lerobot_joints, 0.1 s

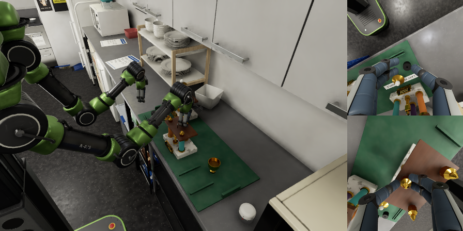R joints -19 33 81 11 -76 163, 678 1 1158, 0 0 -100, -81 -59 0, 20, tips 0 -19 144, 12 16 146, -12 19 147. L joints 8 16 106 -29 -93 -140, 567 342 1143, 0 0 -100, 55 84 0, 25, tips 0 21 145, 12 -20 146, -12 -21 146. Torso joints 827. Base. Camera 240 -701 1856, 36 70 -62, 89 -47 -1
{"right_j1.pos": -18.6, "right_j2.pos": 33.4, "right_j3.pos": 81.0, "right_j4.pos": 11.3, "right_j5.pos": -75.7, "right_j6.pos": 163.2, "right_grip.pos": 16, "right_thumb_x.pos": 0.0, "right_thumb_y.pos": -19.4, "right_thumb_z.pos": 144.4, "right_index_x.pos": 11.5, "right_index_y.pos": 15.9, "right_index_z.pos": 146.0, "right_middle_x.pos": -11.5, "right_middle_y.pos": 19.0, "right_middle_z.pos": 146.8, "left_j1.pos": 7.8, "left_j2.pos": 15.9, "left_j3.pos": 106.0, "left_j4.pos": -29.1, "left_j5.pos": -92.8, "left_j6.pos": -140.1, "left_grip.pos": 19, "left_thumb_x.pos": 0.0, "left_thumb_y.pos": 21.2, "left_thumb_z.pos": 144.9, "left_index_x.pos": 11.5, "left_index_y.pos": -20.3, "left_index_z.pos": 146.1, "left_middle_x.pos": -11.5, "left_middle_y.pos": -20.7, "left_middle_z.pos": 146.0, "t1.pos": 827.3, "forward.pos": 0.0, "left.pos": 0.0, "turn_left.pos": 0.0}

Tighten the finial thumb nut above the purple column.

{"right_j1.pos": -18.7, "right_j2.pos": 33.6, "right_j3.pos": 81.1, "right_j4.pos": 11.3, "right_j5.pos": -76.0, "right_j6.pos": 163.4, "right_grip.pos": 15, "right_thumb_x.pos": 0.0, "right_thumb_y.pos": -18.7, "right_thumb_z.pos": 144.3, "right_index_x.pos": 11.5, "right_index_y.pos": 15.2, "right_index_z.pos": 144.9, "right_middle_x.pos": -11.5, "right_middle_y.pos": 19.3, "right_middle_z.pos": 146.8, "left_j1.pos": 7.5, "left_j2.pos": 16.0, "left_j3.pos": 106.2, "left_j4.pos": -29.2, "left_j5.pos": -93.2, "left_j6.pos": -140.0, "left_grip.pos": 21, "left_thumb_x.pos": 0.0, "left_thumb_y.pos": 22.2, "left_thumb_z.pos": 145.9, "left_index_x.pos": 11.5, "left_index_y.pos": -21.4, "left_index_z.pos": 147.1, "left_middle_x.pos": -11.5, "left_middle_y.pos": -20.8, "left_middle_z.pos": 147.0, "t1.pos": 827.3, "forward.pos": -0.1, "left.pos": 0.0, "turn_left.pos": 0.0}
